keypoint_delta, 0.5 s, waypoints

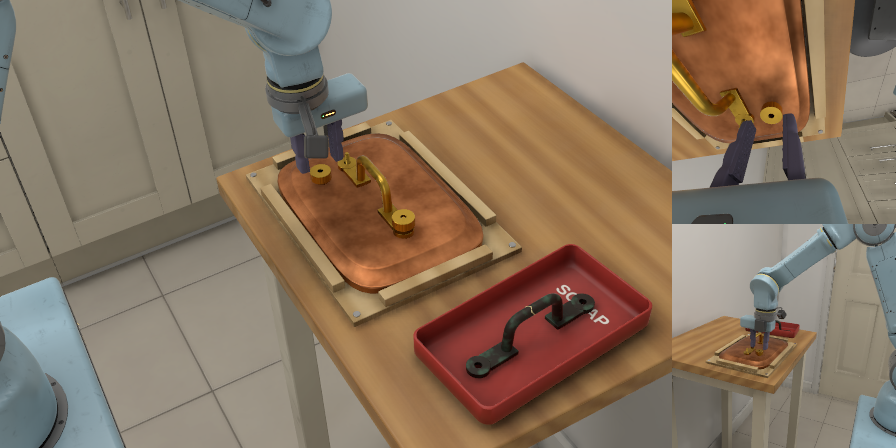R -89 645 833, 1 100 0, -90 0 -44, 33. Camera 709, -6 67 74, 100 8 0

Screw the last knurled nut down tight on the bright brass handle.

R502523502500501500500501500
